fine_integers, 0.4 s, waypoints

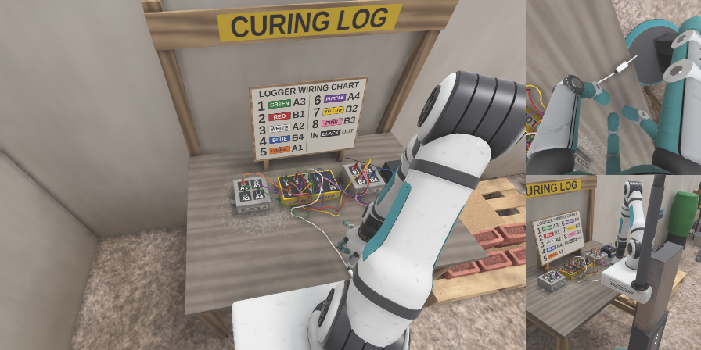R 308 -205 128, 0 0 -100, -20 98 0, 26, tips 0 -21 132, 112 -36 130, 12 17 133, -12 16 133, -111 -36 131. Base. Camera 15 172 976, 64 -12 -76, -18 -98 0
30762,-20460,12793,-3171,31214,18,2551,0,-2076,13248,11195,-3627,13007,1241,1688,13270,-1230,1647,13278,-11073,-3598,13118,0,0,0

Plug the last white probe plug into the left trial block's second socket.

30092,-20551,9565,-4260,31095,33,2581,0,-2067,13291,11338,-3681,12936,1257,1726,13294,-1249,1682,13302,-11373,-3698,12818,5,-16,0
